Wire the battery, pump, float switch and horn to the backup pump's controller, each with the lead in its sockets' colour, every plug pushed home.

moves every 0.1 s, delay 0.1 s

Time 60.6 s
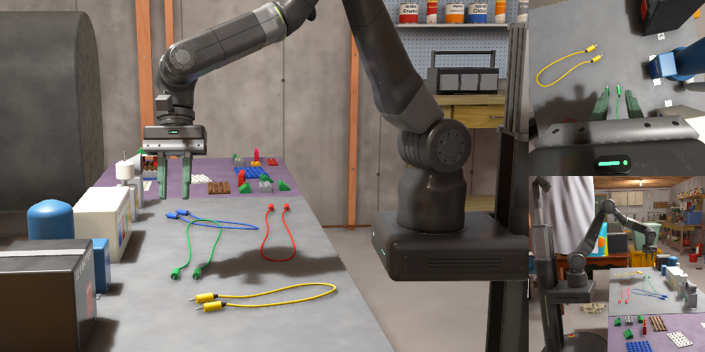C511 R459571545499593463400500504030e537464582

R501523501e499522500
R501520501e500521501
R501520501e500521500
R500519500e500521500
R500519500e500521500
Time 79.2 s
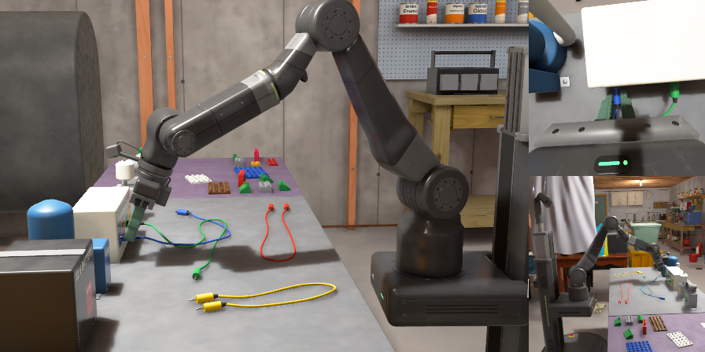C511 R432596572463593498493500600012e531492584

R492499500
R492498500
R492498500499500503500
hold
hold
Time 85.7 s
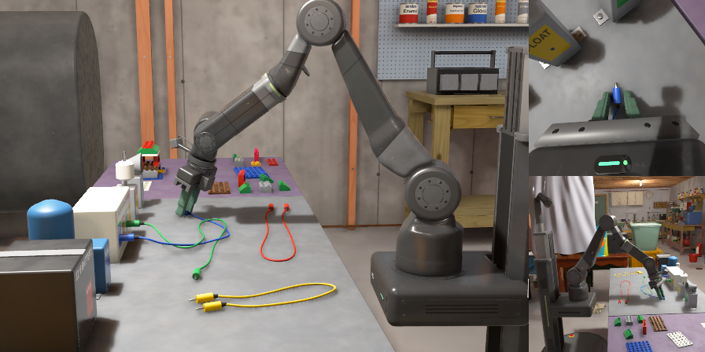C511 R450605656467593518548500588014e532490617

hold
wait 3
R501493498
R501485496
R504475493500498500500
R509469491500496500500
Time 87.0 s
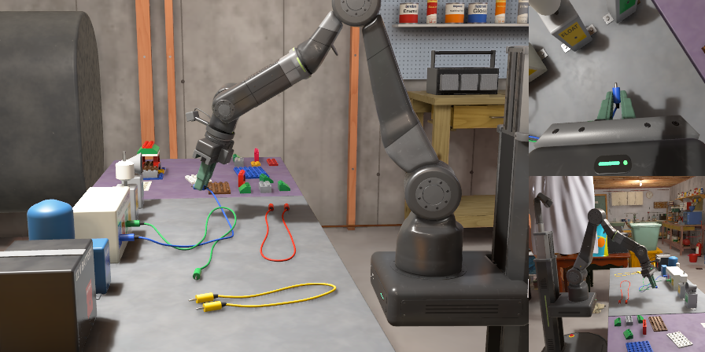C511 R464587652465593515540500591012e553479613

R544498481500495499500
R525499465500496500500
R506500453500495500500
R491501448499495499500
R485501448499495500500
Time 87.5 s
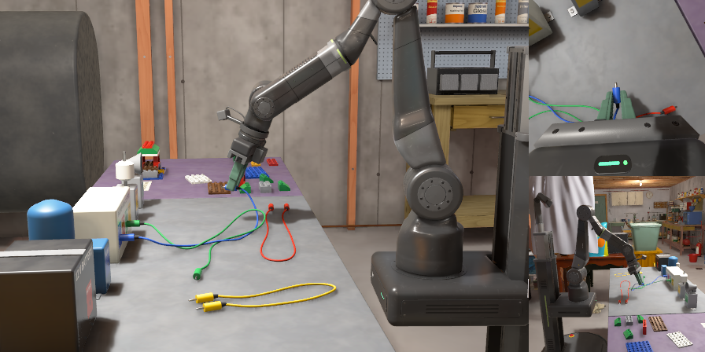C511 R481586639464593513532499595012e569473608

R482502449499495500500
R482501449500495500500
R481501449500495500500
R481501448499495500500
R482501448499495500500
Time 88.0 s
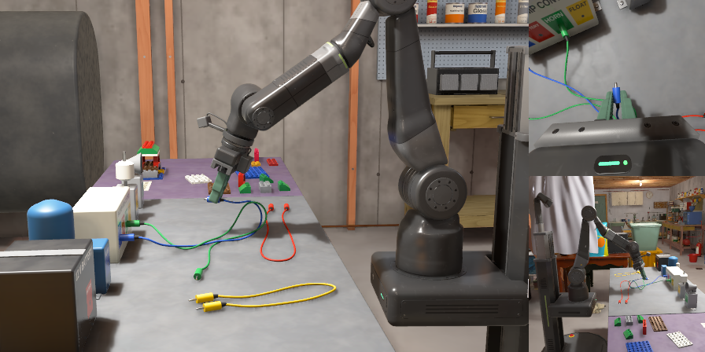C511 R471587612464593510524499597012e564475601

R482501449499495501500
R483501449499495501500
R485501449499495500500
R486501449500495500500
R487502448500496500500
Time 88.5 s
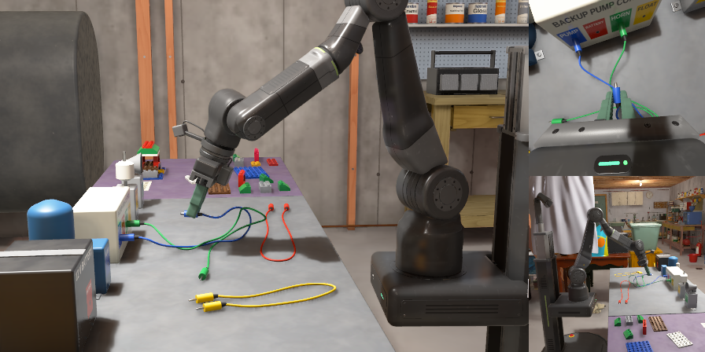C511 R461588584463593506515500599012e556478591

R489502447500495500500
R491502447499495500500
R491502448499495501500
R491503448499495500500
R488504449499495500500
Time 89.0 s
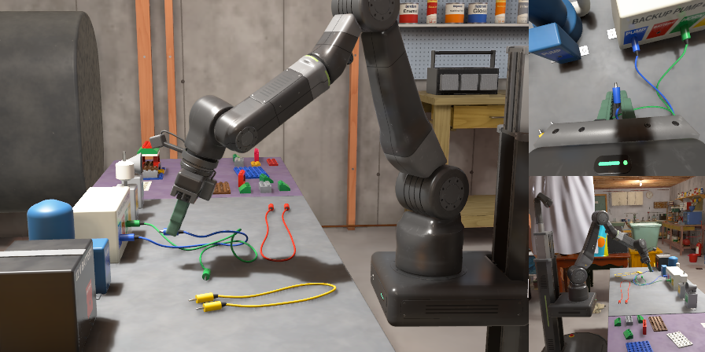C511 R455589556463593503506500600012e549483579

R484506452500495500500
R480509462500495500500
R477510474499496501500
R479508487499496501500
R485505495500495500500
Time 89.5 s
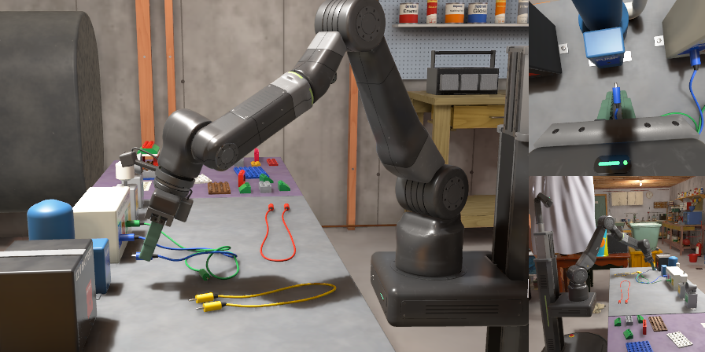C511 R445594533463593500498500600012e539493567

R491503499
R495501500
R499500501499500501500
hold
hold
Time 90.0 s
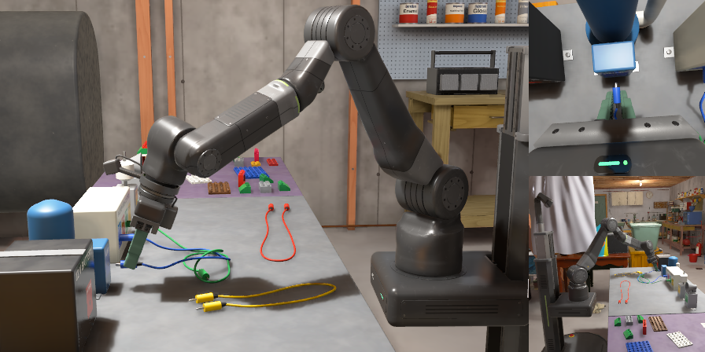C511 R440596531463593498494500600012e535496565

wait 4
R501499502
hold
hold
hold
R497498501
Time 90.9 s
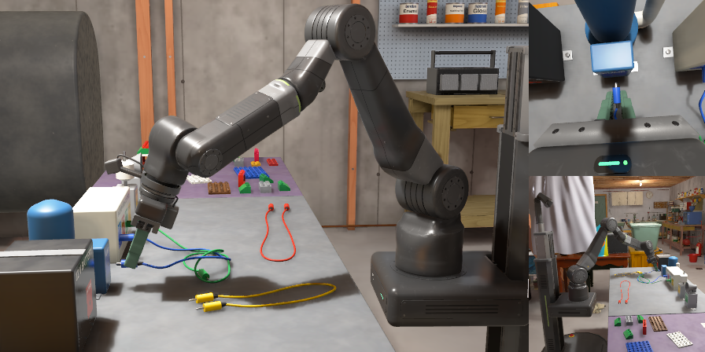C511 R440596532462593497494500600012e536496566

R494498501
R493499500
R493499500500500500500
R493499500
R493499500
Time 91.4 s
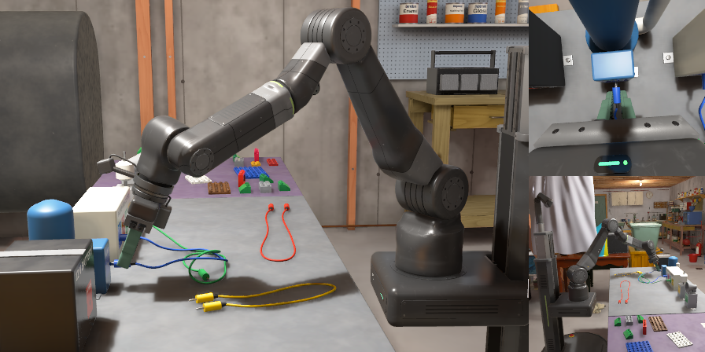C511 R437596532463593497493500600012e534497565

R493499500500500501500
R492498501500500502500
R491498500500500503500
R491498500
R493498501
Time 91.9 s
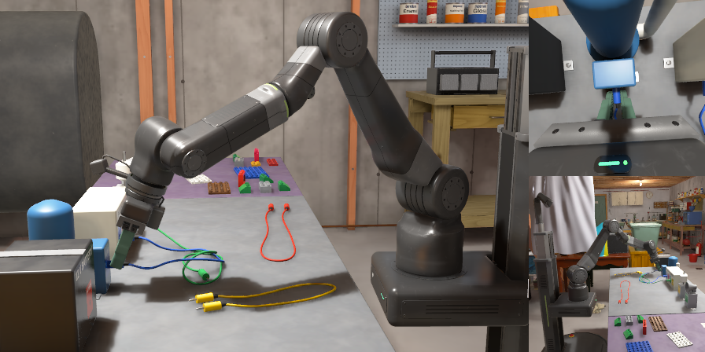C511 R434596531462593498494499600013e532499565

R493498501499500503500
hold
hold
R498498501499500501500
R502498501500500500500
R502498502500500500500
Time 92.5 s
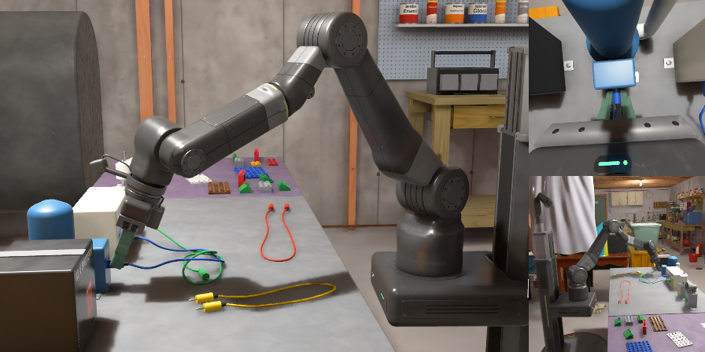C511 R434596531463593498494500600012e531499565

R502498502
hold
hold
hold
R502498502500500500517
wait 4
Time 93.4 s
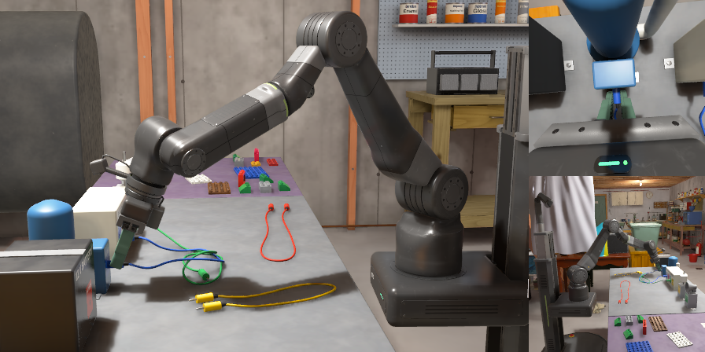C511 R434596531463593497493500600013e532499565

R501499500
R503496500
R508490501
R517483504500498499500
R526479507500495497500
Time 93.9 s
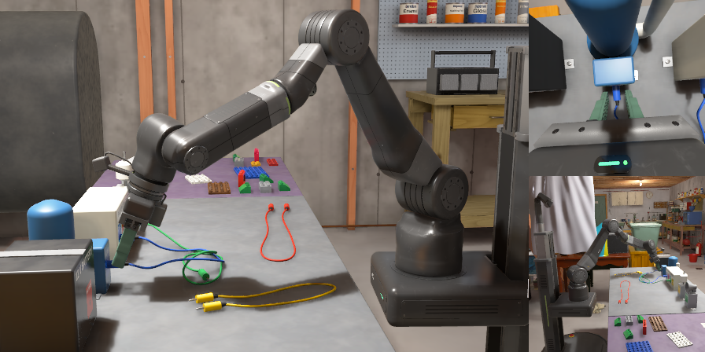C511 R436594532463593498493500600029e533497565

R536478510501492495500
R544481514501490494500
R549485518501490494500
R552489521501491494500
R549492520502491494500
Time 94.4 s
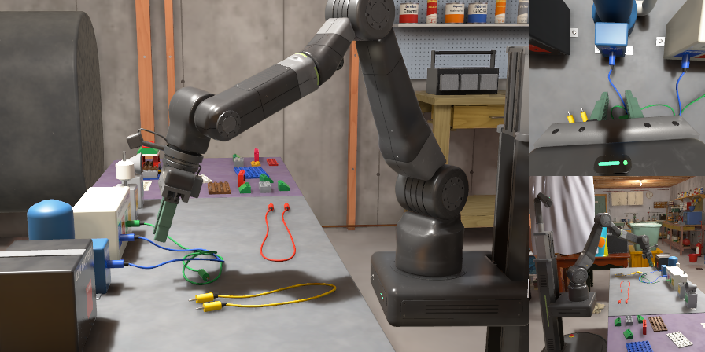C511 R455584537471595494479500598029e547486574

R542495517502491494500
R532496514502491494500
R524497510502491494500
R515498507502492496500
R508499504501496498500
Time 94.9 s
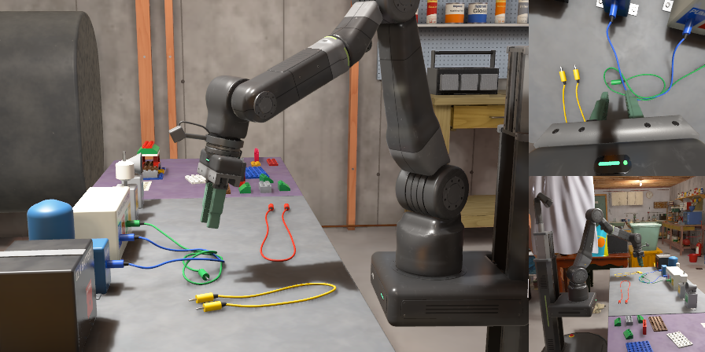C511 R475582545482598493463500593029e560479582

R504499502
hold
hold
hold
R500501500500495501500
R499503499499489501500
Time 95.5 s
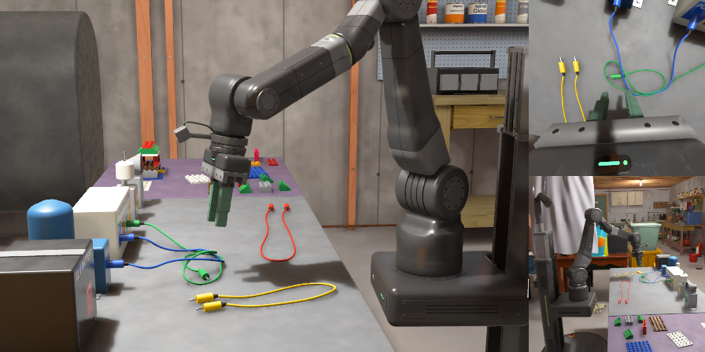C511 R477581546484598493460500592029e561478583

R498504499499485501500
R497504499498483502500
R498504498498482502500
R499504498498482502500
R498504498498482502500
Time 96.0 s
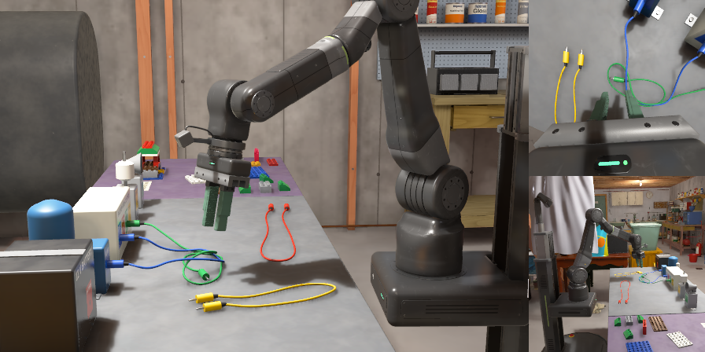C511 R476584545484598487437500577029e559478583

R498504499498482502500
R498504498498482502500
R499503498498482502500
R499503498498482501500
R499503499498482501500
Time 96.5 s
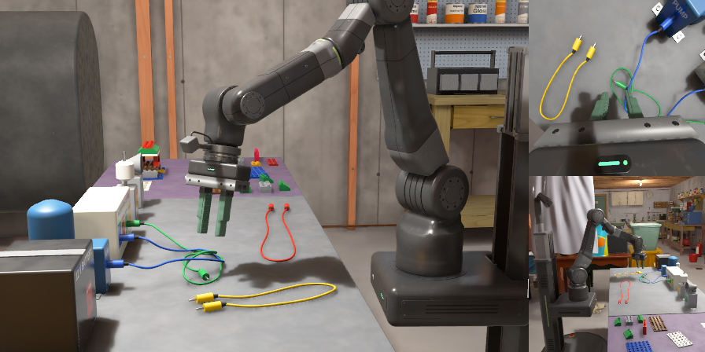C511 R475586543487597478415500552029e557479583

R499504498497482501500
R499504498497481501500
R499504499498481501500
R500503499498482500500
R500504498497482500500
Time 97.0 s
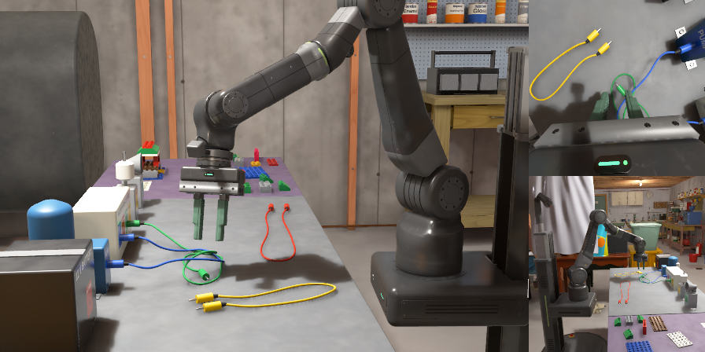C511 R474589542494595471402500520029e552481583

R500504499497482500500
R499503499497482500500
R500503499498482500500
R500504499498482500500
R500504499497482500500
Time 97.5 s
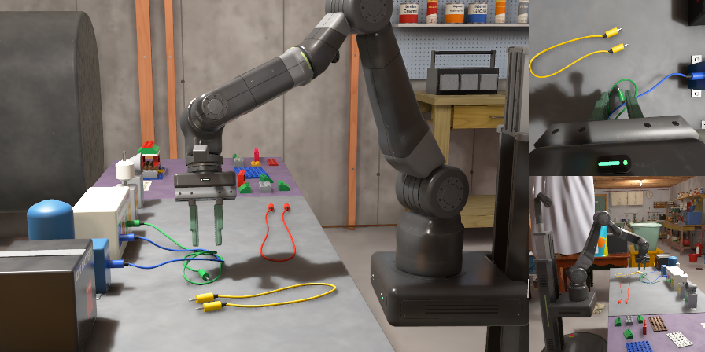C511 R473591541505594466401500486029e546484582

R499503499497485499500
R500503500498488499500
R500503499499493500500
R500502500
R500501500
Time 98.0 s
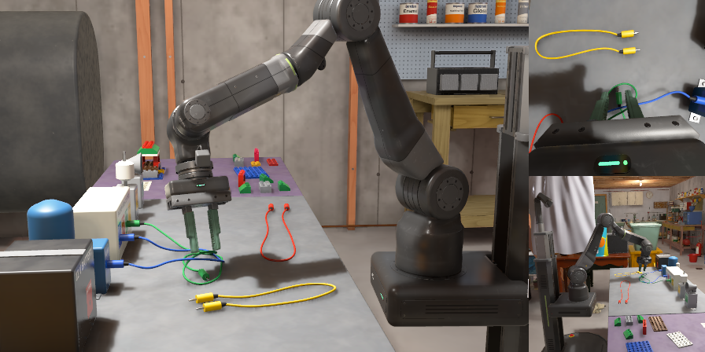C511 R473593541514593465407500462029e540487581

hold
hold
hold
R500506501
R500513502
R499516503
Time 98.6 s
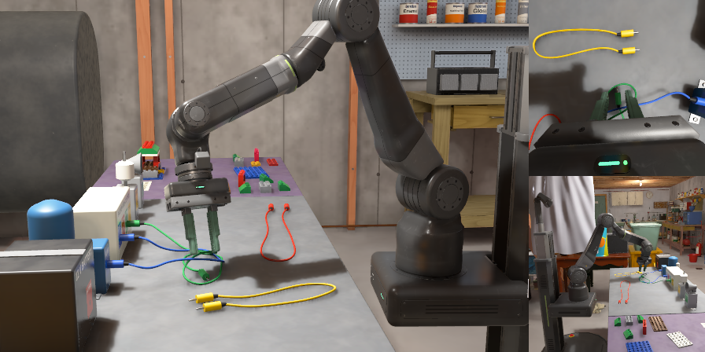C511 R472595541514593465407500462029e540488580

R499515504
R499515505
R499515506
R498511506
R499507504
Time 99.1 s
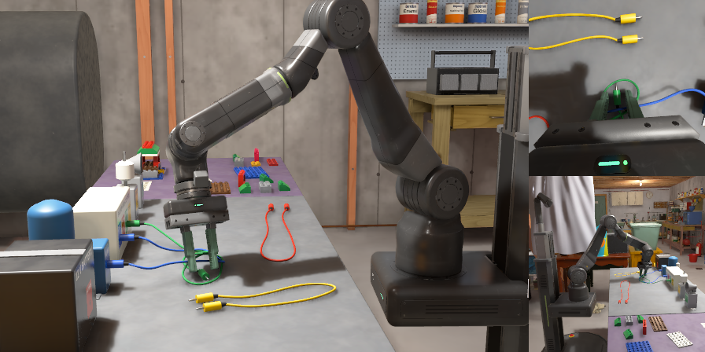C511 R472603542514593465407500463030e535491579

hold
R501500501
R501499501501501500470
hold
R501499500500500500500
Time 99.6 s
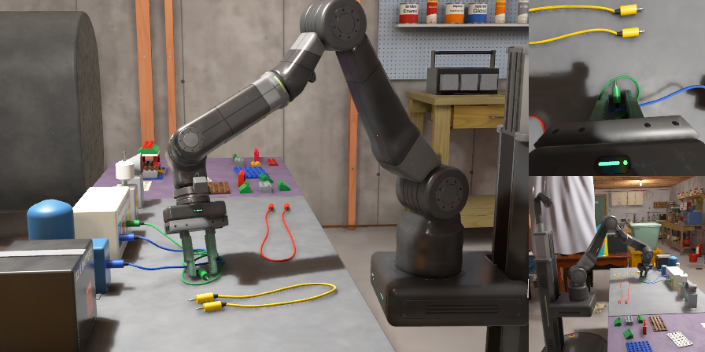C511 R471605544514593465407500463030e534492579

hold
hold
hold
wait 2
R502494496
R505489491
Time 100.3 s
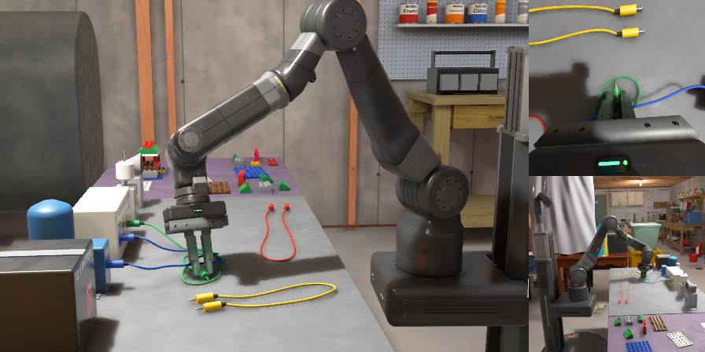C511 R471605543514593465407500463012e534492579

R509486482
R511484476
R510476477
R508469484
R505467492
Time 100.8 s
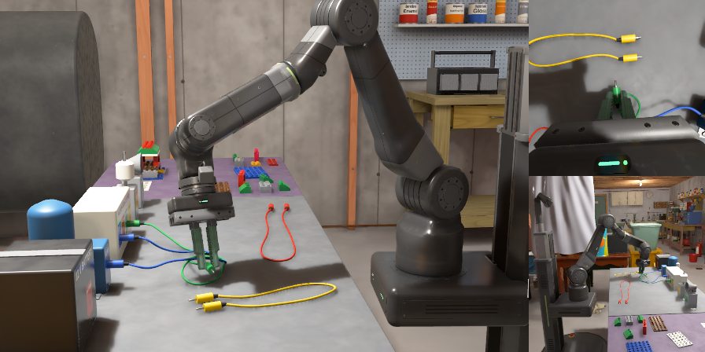C511 R475597534514593466407500463012e540489577

R502470498
R500478501
R500487502
R501494501
R501497501
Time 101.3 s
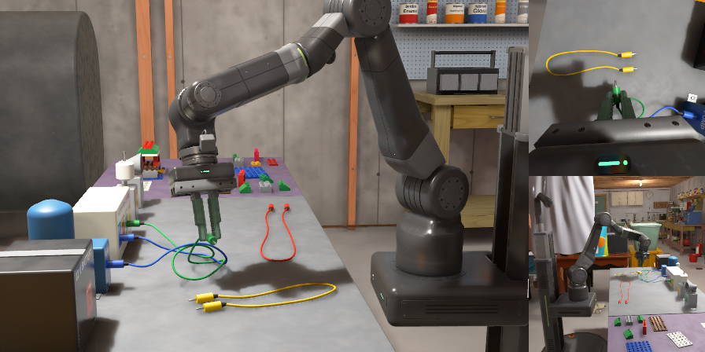C511 R476585532514593466407500463012e545485579

hold
hold
R500499508
R499499516500501500500
R498498525500505500500
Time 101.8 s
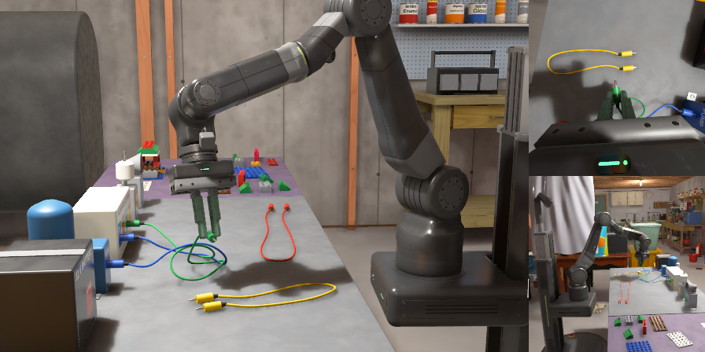C511 R475584534514593465407500463012e545485579

R497498533500510500500
R495497543500515501500
R494497550500517501500
R494497553500517500500
R493498553500517500500
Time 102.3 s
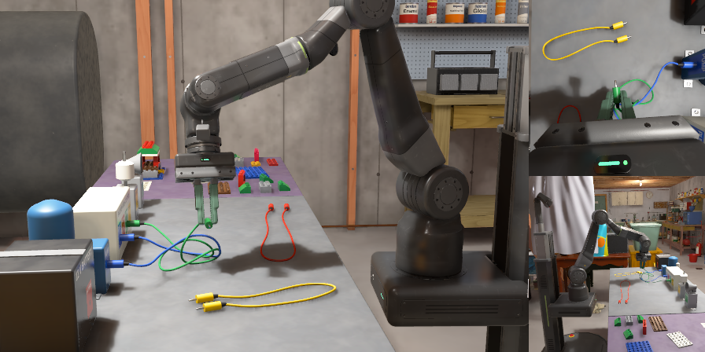C511 R473583555505593463401500485012e549481588

R492498552501518500500
R492498552501518500500
R491500552501517500500
R490501553500517500500
R489501552500518500500
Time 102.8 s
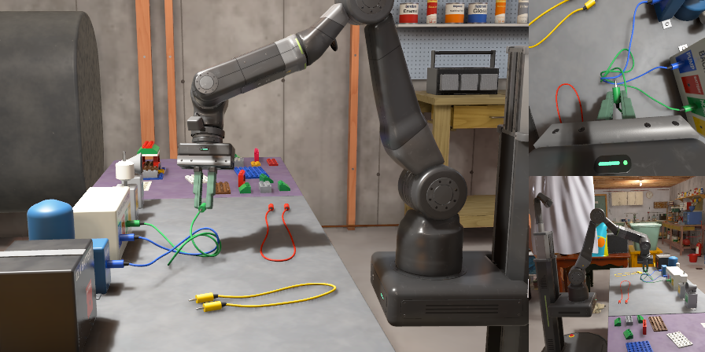C511 R468583583494593463402500518012e552479599

R488502552501518500500
R487503552501517500500
R486504552501517500500
R486504551500518500500
R485504551500518501500
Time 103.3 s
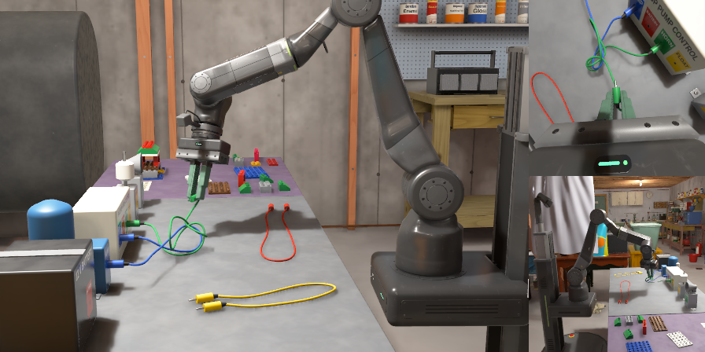C511 R462585611483593467413501549012e549480608

R485503552501518501500
R486504552501517500500
R486504552501517500500
R486504551500518500500
R486503551500518500500
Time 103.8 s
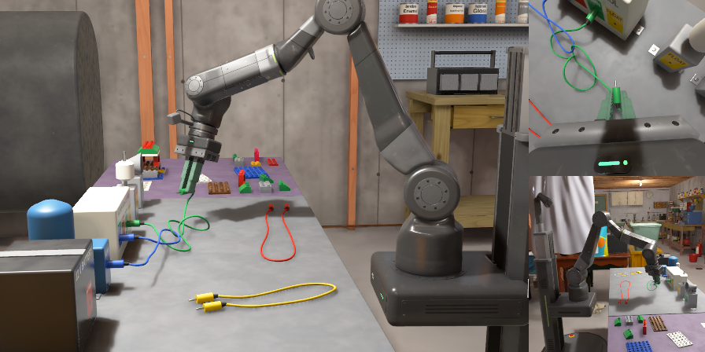C511 R454587639473593475433500574013e542484618

R486504552501518500500
R486504552501517501500
R486504551501517501500
R483506550501518500500
R478508546501518500500
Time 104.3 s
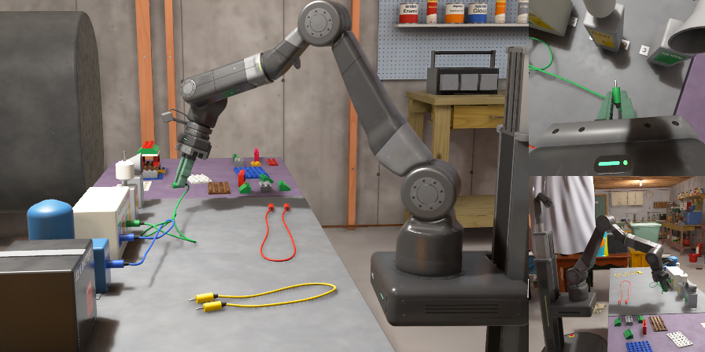C511 R446590667466593485460500592013e535490629

R475510535500518500500
R474510524500517501500
R478508512501515501500
R484506504501512500500
R491503499501507500500
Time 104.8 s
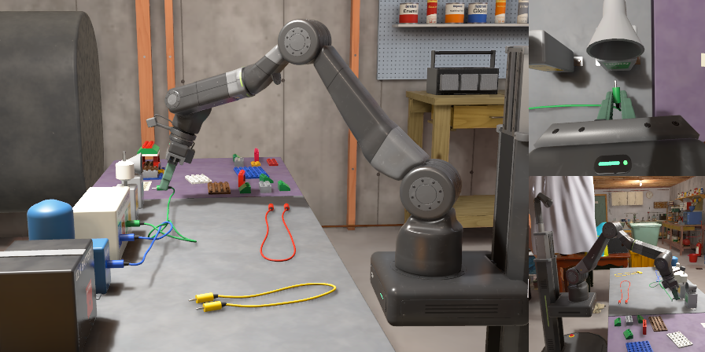C511 R433595681463593496490500599013e525500636

R496501499
R499499499500500501500
hold
hold
R501499500
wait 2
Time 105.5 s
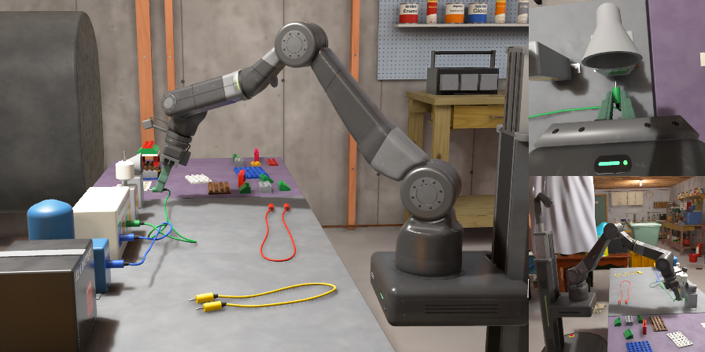C511 R431596681463593498494500600013e523501635

R501499499
R501499498
hold
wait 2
R497498500
R494498500
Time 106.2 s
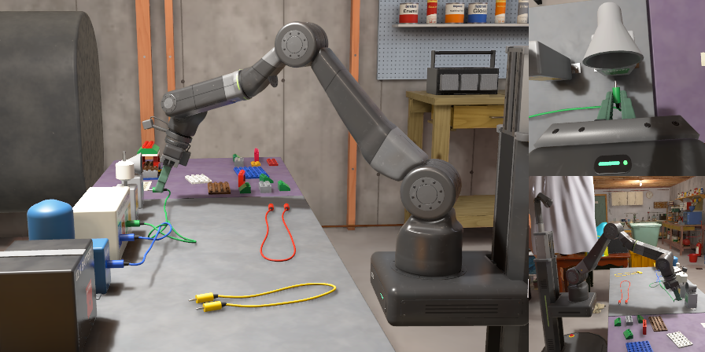C511 R431596681463593498494500600013e523501635

R492499499
R492500498
R492499498
R491498498
R490499498500500501500
